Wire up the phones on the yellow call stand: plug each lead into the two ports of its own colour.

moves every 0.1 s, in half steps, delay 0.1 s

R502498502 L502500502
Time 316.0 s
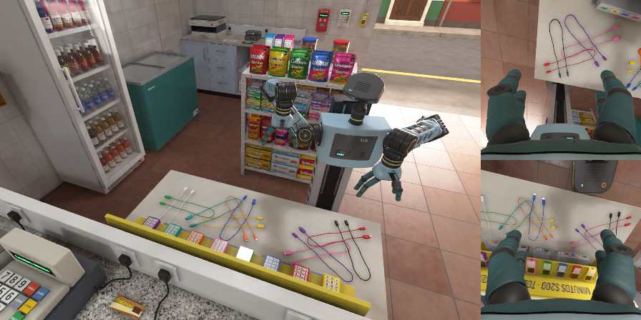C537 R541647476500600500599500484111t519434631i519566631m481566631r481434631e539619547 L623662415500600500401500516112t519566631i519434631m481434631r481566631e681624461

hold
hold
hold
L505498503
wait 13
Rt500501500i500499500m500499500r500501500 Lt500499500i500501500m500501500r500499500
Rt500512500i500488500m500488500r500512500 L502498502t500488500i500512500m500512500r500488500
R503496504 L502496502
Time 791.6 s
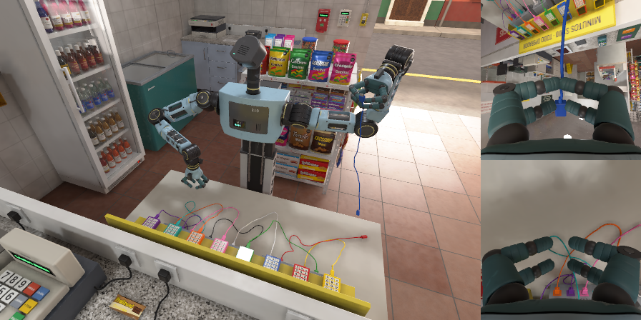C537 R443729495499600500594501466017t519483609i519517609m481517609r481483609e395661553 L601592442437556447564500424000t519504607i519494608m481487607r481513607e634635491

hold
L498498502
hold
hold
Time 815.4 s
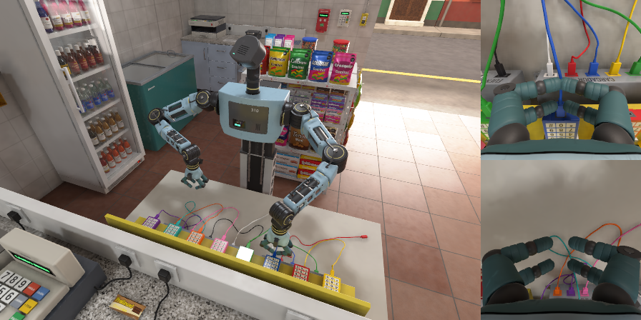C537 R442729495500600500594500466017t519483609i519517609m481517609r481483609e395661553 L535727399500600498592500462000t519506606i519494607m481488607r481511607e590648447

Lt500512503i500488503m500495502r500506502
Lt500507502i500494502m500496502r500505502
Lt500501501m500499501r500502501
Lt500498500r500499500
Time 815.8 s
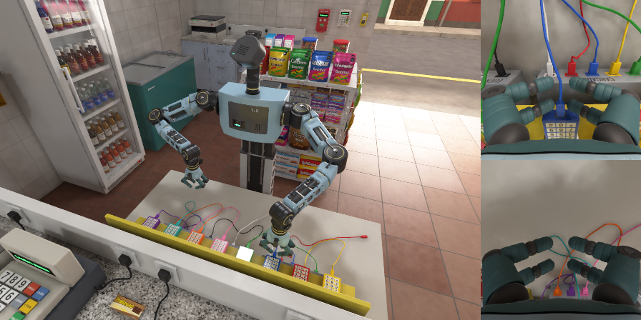C537 R442729495500600500594500466017t519483609i519517609m481517609r481483609e395661553 L535727398500600499592500462020t519519609i519483609m481483609r481518609e590648447

Li500501500r500499500
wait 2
L502476502t500502500i500498500m500498500r500502500
L511452506500496500500
L540430517500486500500e547462512
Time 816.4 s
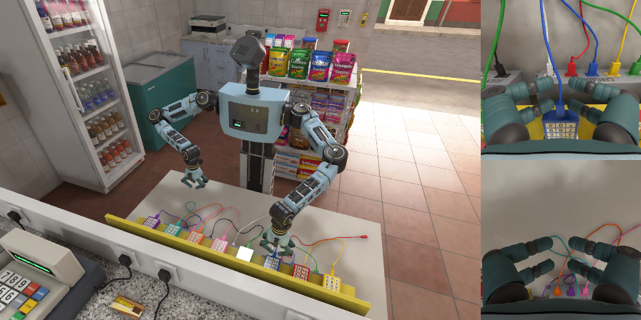C537 R442729495500600500594500466017t519483609i519517609m481517609r481483609e395661553 L535726399500600499592499462018t519517609i519483609m481483610r481517609e591647447

L575426531500470500500
L612442545500454500500
L638466556502440500500
L653486562502430500500
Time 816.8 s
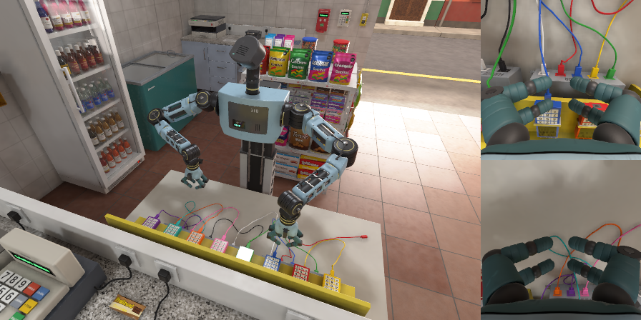C537 R442729495500600500594500466017t519483609i519517609m481517609r481483609e394661553 L547715403500600498598499478021t519519609i519481609m481481610r481519609e607641454

L657496561502422500500
L657500561502418500500
L655500559502412500500
L655500557502410502500
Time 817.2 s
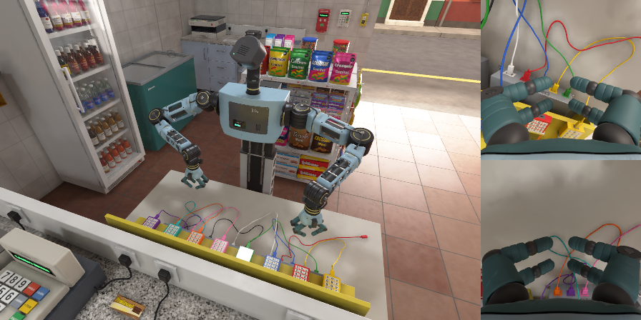C537 R442729495500600500594500466017t519483609i519517609m481517609r481483609e394661553 L572714412500600498598500520021t519519609i519481609m481481610r481519609e624639470

L657500557502406502500
L658500555502406500500
L658498553502406500500
L658498551502408500500
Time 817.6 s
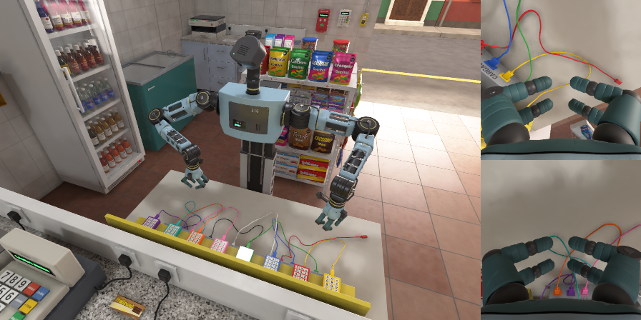C537 R442729495500600500594500466017t519483609i519517609m481517609r481483609e395661553 L598714421500600499574501567021t519519609i519481609m481481610r481519609e633636488

L659500548502410500500
L659512548502414500500e517490570
L653532546502418500500e512500553
L620576535500424498500
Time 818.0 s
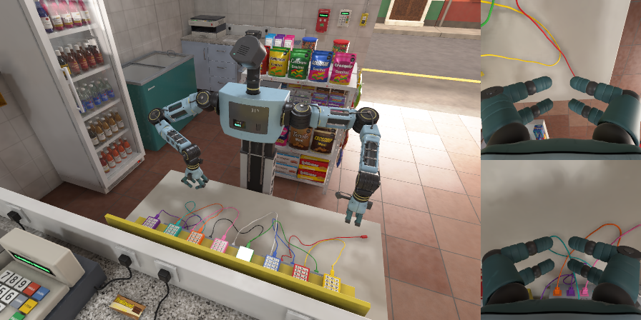C537 R442729495500600500594500466017t519483609i519517609m481517609r481483609e395661553 L624715429499600500533500594021t519519609i519481609m481481610r481519609e637634500

L583616522500430498500
L544642508500442498500
L520642500500454498500
L506618499500472498500
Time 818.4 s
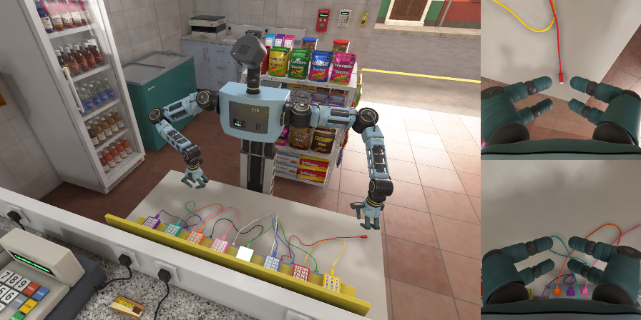C537 R442729495499600500594501466017t519483609i519517609m481517609r481483609e395661553 L637734432499600501495499600021t519519609i519481609m481481610r481519609e635637493

L500586500
L498552502
L499528504498500498500
hold
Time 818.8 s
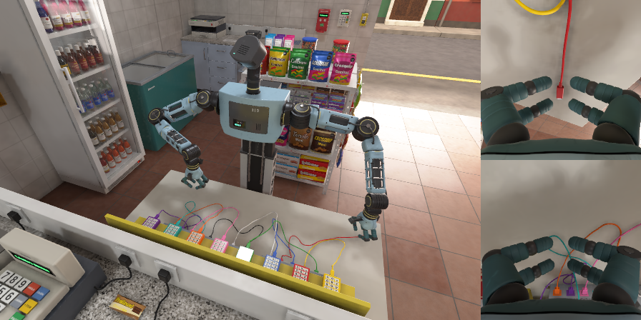C537 R442729495499600500594501466017t519483609i519517609m481517609r481483609e395661553 L638748432500600501485499599021t519519609i519481609m481481610r481519609e632639486

hold
hold
hold
L498498500
hold
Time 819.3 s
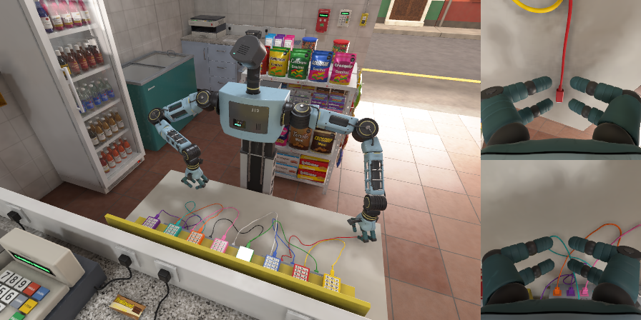C537 R442729495499600500594501466017t519483609i519517609m481517609r481483609e395661553 L638749432500600500486500599021t519519609i519481609m481481610r481519609e632639486

L496498501
L496498501
hold
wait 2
L498508502500504500500
